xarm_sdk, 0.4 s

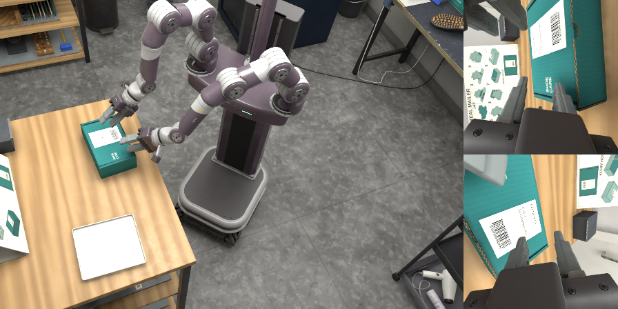R 423 -384 953, 57 -42 -71, 57 -42 71, 40. L 459 -277 922, 35 -80 -49, -19 45 -87, 40. Base. Camera 1323 379 2400, -57 -16 -81, -44 89 13
right.set_servo_cartesian([423.2, -384.4, 953.1, 134.9, 0.2, 53.5])
right.set_gripper_position(363)
left.set_servo_cartesian([458.7, -276.8, 922.5, -119.5, 0.2, -156.4])
left.set_gripper_position(359)
base.move(0.0, 0.0, 0.0)

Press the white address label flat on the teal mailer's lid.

right.set_servo_cartesian([336.7, -339.3, 980.9, 135.7, 0.0, 53.5])
right.set_gripper_position(544)
left.set_servo_cartesian([431.5, -213.5, 971.2, -119.5, 0.2, -156.4])
left.set_gripper_position(540)
